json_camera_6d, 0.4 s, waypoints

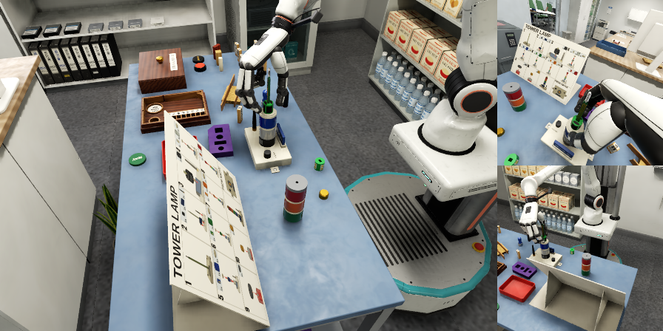R 53 -176 924, 16 88 45, -93 29 -24, 49, tips 21 31 177, 34 101 178, 9 101 178, -14 57 94, -30 55 85. Base. Camera 710, -2 -70 -71
{"arm": {"position": [0.053, -0.176, 0.924], "rotation": [0.341, 0.378, -0.861, -0.927, 0.288, -0.241], "gripper": 0.049, "thumb": [0.021, 0.031, 0.177], "index": [0.034, 0.101, 0.178], "middle": [0.009, 0.101, 0.178], "ring": [-0.014, 0.057, 0.094], "little": [-0.030, 0.055, 0.085]}, "base": [0.000, 0.000, 0.000]}

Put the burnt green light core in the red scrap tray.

{"arm": {"position": [0.054, -0.174, 0.924], "rotation": [0.342, 0.377, -0.861, -0.927, 0.287, -0.243], "gripper": 0.041, "thumb": [0.022, 0.037, 0.176], "index": [0.034, 0.097, 0.178], "middle": [0.009, 0.098, 0.178], "ring": [-0.014, 0.057, 0.092], "little": [-0.030, 0.055, 0.083]}, "base": [0.000, 0.000, 0.000]}
